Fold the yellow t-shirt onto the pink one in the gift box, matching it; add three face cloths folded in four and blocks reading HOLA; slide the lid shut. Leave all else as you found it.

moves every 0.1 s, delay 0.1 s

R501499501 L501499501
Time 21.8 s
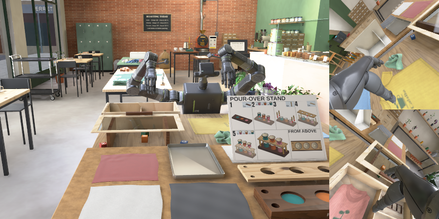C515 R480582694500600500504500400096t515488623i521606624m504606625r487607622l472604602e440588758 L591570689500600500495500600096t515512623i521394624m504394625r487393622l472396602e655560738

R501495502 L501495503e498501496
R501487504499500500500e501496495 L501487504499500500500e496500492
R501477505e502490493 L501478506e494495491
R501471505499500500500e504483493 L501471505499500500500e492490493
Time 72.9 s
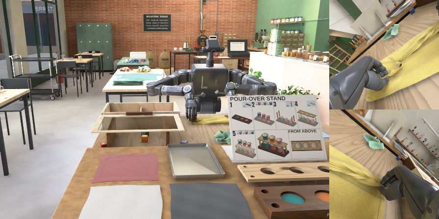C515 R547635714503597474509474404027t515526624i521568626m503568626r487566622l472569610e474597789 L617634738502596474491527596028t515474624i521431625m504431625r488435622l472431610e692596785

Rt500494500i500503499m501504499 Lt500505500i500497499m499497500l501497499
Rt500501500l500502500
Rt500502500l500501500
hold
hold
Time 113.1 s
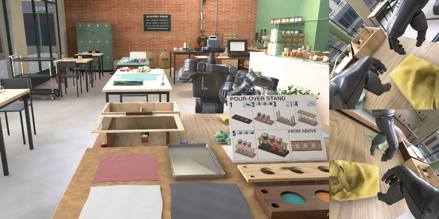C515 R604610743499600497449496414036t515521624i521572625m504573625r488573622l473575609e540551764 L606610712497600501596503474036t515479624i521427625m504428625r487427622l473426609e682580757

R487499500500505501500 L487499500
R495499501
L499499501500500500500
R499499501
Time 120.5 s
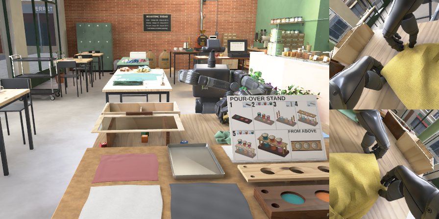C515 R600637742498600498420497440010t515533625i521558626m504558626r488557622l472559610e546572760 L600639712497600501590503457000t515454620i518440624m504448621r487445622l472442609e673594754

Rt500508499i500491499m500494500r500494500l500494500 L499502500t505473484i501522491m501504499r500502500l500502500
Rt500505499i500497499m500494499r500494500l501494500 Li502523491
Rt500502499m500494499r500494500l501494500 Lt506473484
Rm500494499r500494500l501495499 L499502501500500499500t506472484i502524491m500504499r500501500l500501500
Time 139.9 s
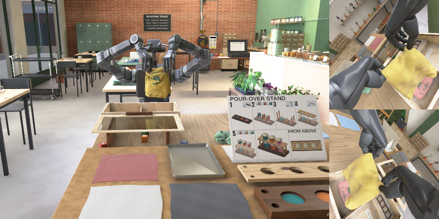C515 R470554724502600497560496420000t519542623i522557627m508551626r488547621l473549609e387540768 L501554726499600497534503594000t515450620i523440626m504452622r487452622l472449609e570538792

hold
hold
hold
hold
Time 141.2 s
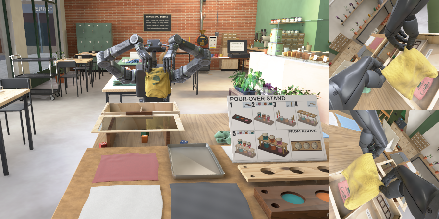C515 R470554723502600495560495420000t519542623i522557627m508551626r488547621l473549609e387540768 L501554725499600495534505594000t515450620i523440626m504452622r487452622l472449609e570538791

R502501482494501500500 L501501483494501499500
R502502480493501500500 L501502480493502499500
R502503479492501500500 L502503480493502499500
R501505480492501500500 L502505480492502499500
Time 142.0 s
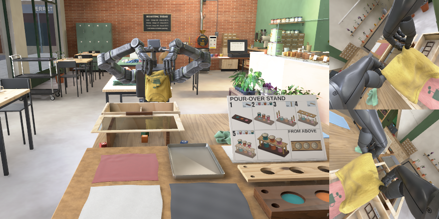C515 R471558706501597477557480420000t519542623i522557627m508551626r488547621l473549609e388543765 L503558709501597477539520590000t515450620i523440626m504452622r487452622l472449609e569543787

R501509489495501500500 L501508489494501499500e502504499
R501510490495501499500 L500510490494501500500
R501510491495501499500 L500511492495501500500
R500514492495501499500 L501514493496501499500
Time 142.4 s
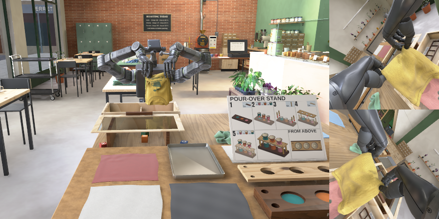C515 R472561702502596471556475421000t519542623i522557627m508551626r488547621l473549609e388546764 L503561704501596471540526588000t515450620i523440626m504452622r487452622l472449609e571546787

R501517493496502500500 L501516493496501499500
R500520494496502500500 L501520493496501500500
R501520495496501499500 L501521495496501500500
R500520497497501499500 L501520497497501500500
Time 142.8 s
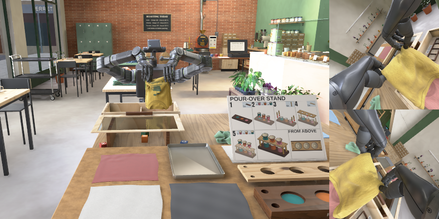C515 R472569698501594465554470422000t519542623i522557627m508551626r488547621l473549609e386550763 L503570701502594465542531585000t515450620i523440626m504452622r487452622l472449609e573550786

R500518498497501500500 L500517498497501499500
R500514500 L500514499498501500500
R500509501 L500510500
R500504501500500499500 L500505501
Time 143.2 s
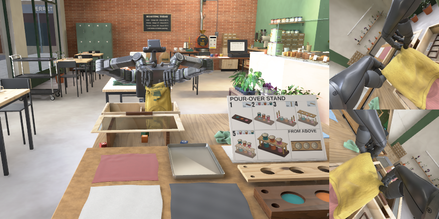C515 R472575697501593463554468422000t519542623i522557627m508551626r488547621l473549609e385553762 L504575699501593463543533584000t515450620i523440626m504452622r487452622l472449609e575554786

hold
hold
hold
hold
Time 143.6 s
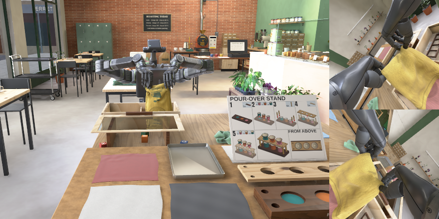C515 R472576697502593463553468422000t519542623i522557627m508551626r488547621l473549609e385553762 L503576700501593463543533584000t515450620i523440626m504452622r487452622l472449609e575554786

hold
hold
hold
hold
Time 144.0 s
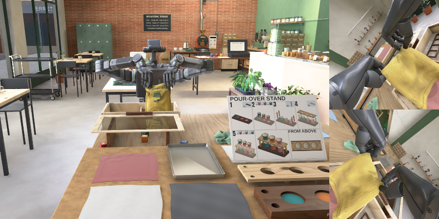C515 R472576697502593463553468422000t519542623i522557627m508551626r488547621l473549609e385553762 L503576699501593463543533584000t515450620i523440626m504452622r487452622l472449609e575554786

hold
hold
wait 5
R500499497498500500500 L500499498498500499500
R501499493496501500500 L501499493497500500500e498499499
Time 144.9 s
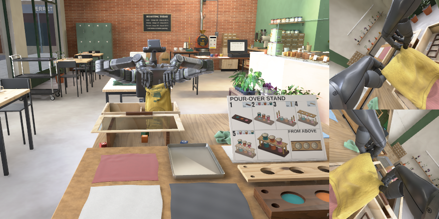C515 R472576696502592462553467422000t519542623i522557627m508551626r488547621l473549609e385553762 L504576699502592461544534583000t515450620i523440626m504452622r487452622l472449609e575554786

R502500488495502499500 L502500488495499500500
R502500485494502499500 L502500485494498500500
R502500484494502499500e505502497 L502501484494498500500
R502500484494502499500e505501497 L502501484494499501500
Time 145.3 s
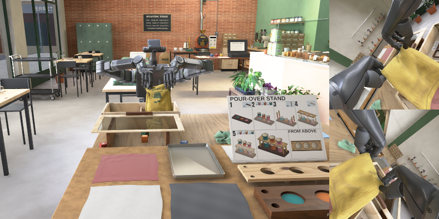C515 R473577690502590456551461423000t519542623i522557627m508551626r488547621l473549609e387554761 L504577693502590456542539582000t515450620i523440626m504452622r487452622l472449609e573555784

R502500487494502499500 L502501487494499501500
R502502489495502499500 L502501490495499500500
R501502493 L501501493
R500503495 L500502495498500500500
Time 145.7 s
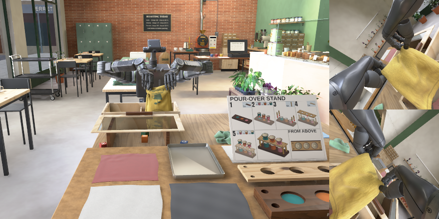C515 R474578685502587450549456425000t519542623i522557627m508551626r488547621l473549609e389555760 L505577688503587451541544580000t515450620i523440626m504452622r487452622l472449609e573557783

R499505497499500500500 L500506497
R500509499 L500509499
R500512500 L500512500
R500513501 L500512501
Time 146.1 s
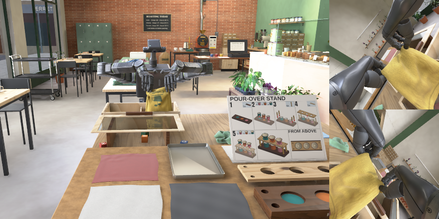C515 R474582684502586450549455425000t519542623i522557627m508551626r488547621l473549609e389557759 L505582687502586450541545579000t515450620i523440626m504452622r487452622l472449609e573559783

R499510500 L500511501
R500507501 L500507501
R500503501 L500503501
hold
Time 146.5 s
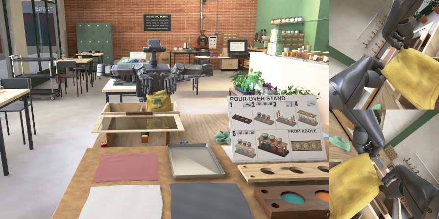C515 R474585684502586450549455425000t519542623i522557627m508551626r488547621l473549609e388559759 L505585687502586450541545579000t515450620i523440626m504452622r487452622l472449609e574561782

hold
hold
hold
hold
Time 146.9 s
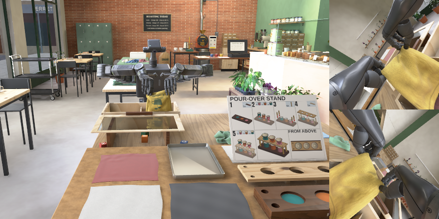C515 R474585684502586450549455425000t519542623i522557627m508551626r488547621l473549609e388559759 L505585687502586450541545579000t515450620i523440626m504452622r487452622l472449609e574561782

hold
hold
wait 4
R499499504501500500500 L500500504501500500500
R499500508502500500500 L499500507502500500500
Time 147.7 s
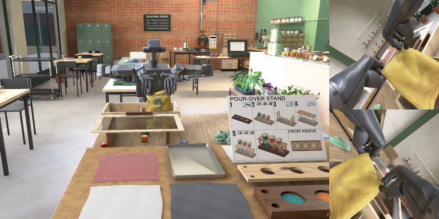C515 R474585685502587451549456425000t519542623i522557627m508551626r488547621l473549609e388559759 L505585687502587451541544580000t515450620i523440626m504452622r487452622l472449609e574561782

R499501511503499500500 L499501511504501500500
R499502514504499500500 L499502514505501500500
R499503516505499501500 L499503516505501500500
R499504517505499501500 L499504517505501500500e503494504
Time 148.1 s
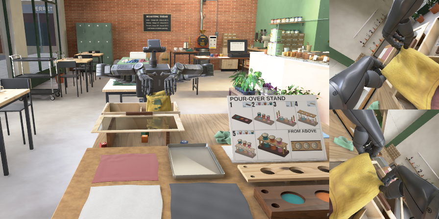C515 R473586690502590456550461423000t519542623i522557627m508551626r488547621l473549609e387559759 L505586692502590456542539582000t515450620i523440626m504452622r487452622l472449609e575561784

R499504516506499501500 L499504517505501499500e502495503
R498505516506499500500 L499505516506501499500e503498503
R499505516505499500500 L498506516505501500500e503501502
R499507516505499500500 L499507516505501500500e503501502
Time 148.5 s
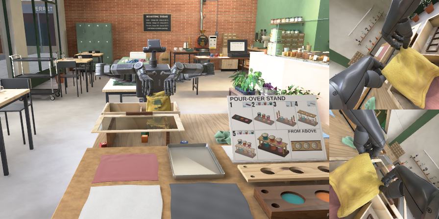C515 R473589695502592461551466421000t519542623i522557627m508551626r488547621l473549609e385558760 L504589698502592462543534584000t515450620i523440626m504452622r487452622l472449609e577559785

R499507515505499501500 L499507516505501500500e502499502
R499507515505499501500 L499506515505501500500
R499508515504499501500 L499508515504501500500
R499509515504499500500 L499509514504501500500
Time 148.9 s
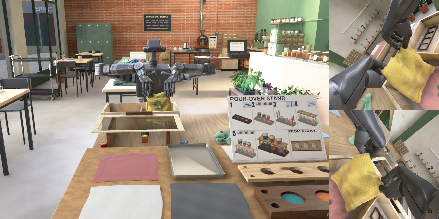C515 R473593702501595468553472420000t519542623i522557627m508551626r488547621l473549609e383558761 L504593705501595468544528585000t515450620i523440626m504452622r487452622l472449609e578559787

R499509514504500500500 L499510514504500500500
R499510514504500500500 L498510514504500500500
R498511514504500500500 L498510514504501500500
R498511514504499500500 L499510514504501500500
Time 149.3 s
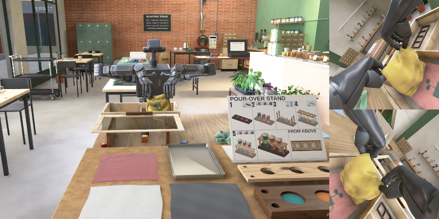C515 R472597707501596472553476419000t519542623i522557627m508551626r488547621l473549609e382560761 L503597709501596472545524586000t515450620i523440626m504452622r487452622l472449609e580560787

R499510514504500500500 L499511514504501500500
R499510514504500501500 L499511514504501499500
R499510514504500501500 L499510514504501500500
R499511514504499500500 L498510514504501500500
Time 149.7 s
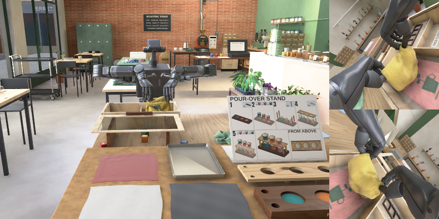C515 R472602713501598478553481417000t519542623i522557627m508551626r488547621l473549609e381561761 L503602715501598478546519587000t515450620i523440626m504452622r487452622l472449609e581562788

R499511514504499500500 L499510514504500500500
R499510514504499500500 L499510514504501500500
R499510514504500500500 L499510514504501500500e502500502
R499510514504500500500 L499510514504501500500
